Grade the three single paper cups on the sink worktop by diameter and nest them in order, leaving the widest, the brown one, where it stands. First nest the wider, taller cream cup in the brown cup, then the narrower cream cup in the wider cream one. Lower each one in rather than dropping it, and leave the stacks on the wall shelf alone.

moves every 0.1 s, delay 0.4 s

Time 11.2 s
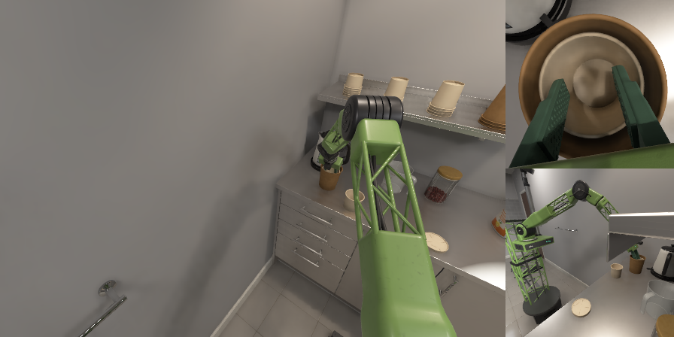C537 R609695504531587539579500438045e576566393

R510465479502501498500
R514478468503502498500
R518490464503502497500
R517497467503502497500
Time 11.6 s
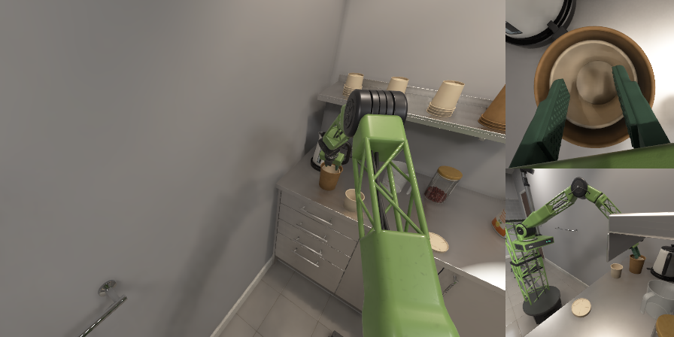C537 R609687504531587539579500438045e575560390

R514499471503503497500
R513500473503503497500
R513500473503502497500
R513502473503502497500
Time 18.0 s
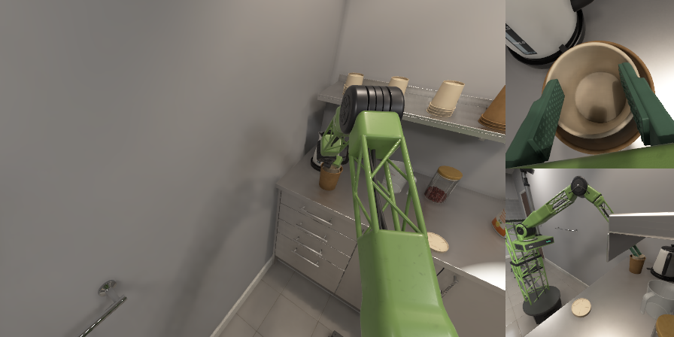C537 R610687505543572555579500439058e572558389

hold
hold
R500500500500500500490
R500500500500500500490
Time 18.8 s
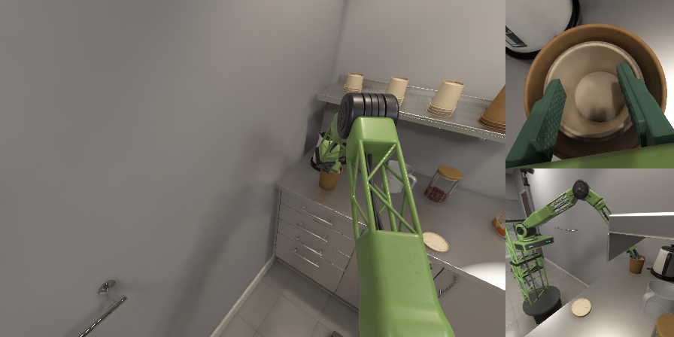C537 R610693505543572555579500438049e572564392

R500497500
R500485500
R500470499
R499456497501500499500
R499449494502500499500
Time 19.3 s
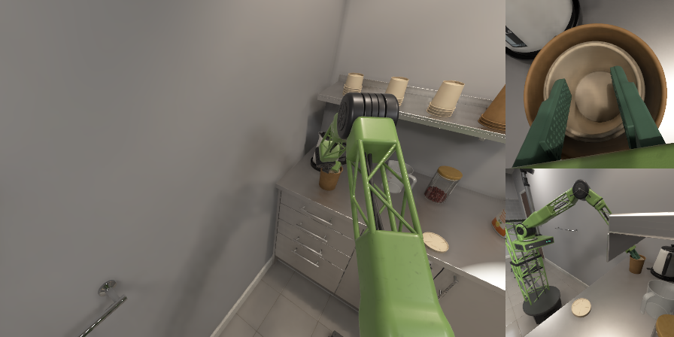C537 R610693505543572555579500438042e572564392

R497452485503500498500
R496460476504500497500
R495472476504500496500
R497483481504500497500
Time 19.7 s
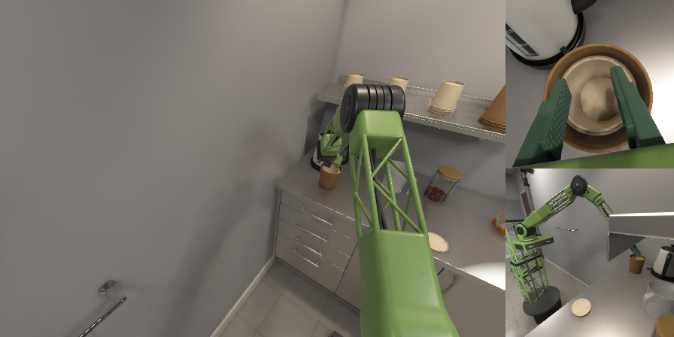C537 R610681505543571555579500439042e571555388

R499493490
R500498497
hold
R500500500
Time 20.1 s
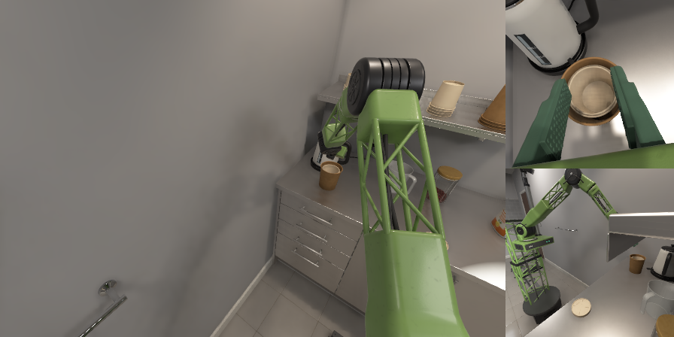C537 R608663497546566559579500439042e569539379

hold
hold
hold
hold
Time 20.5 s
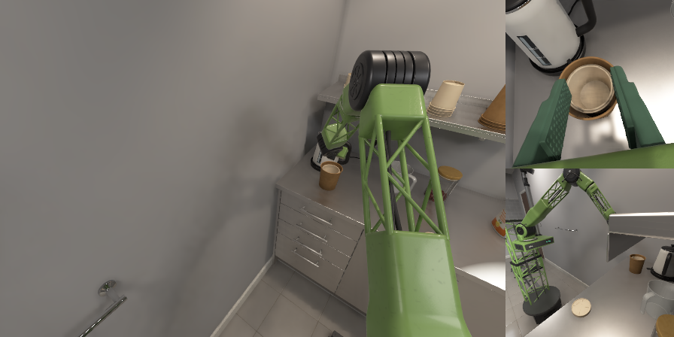C537 R607662494547564561579500439042e568537376

hold
hold
hold
hold
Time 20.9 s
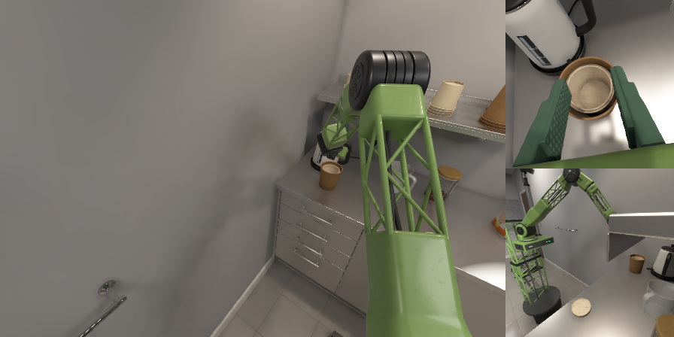C537 R607661494547564561579500439042e568537376

hold
hold
hold
hold
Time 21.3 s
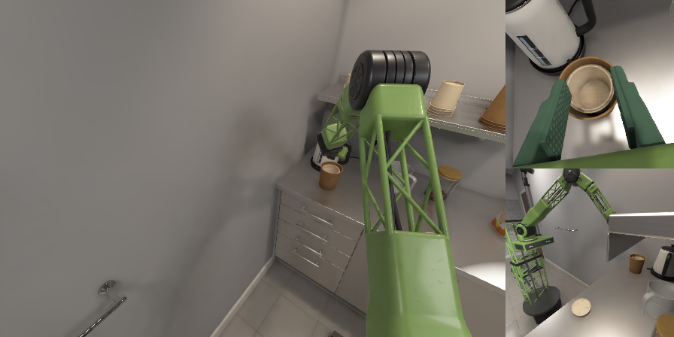C537 R607661494547564561579500439042e568537376

done
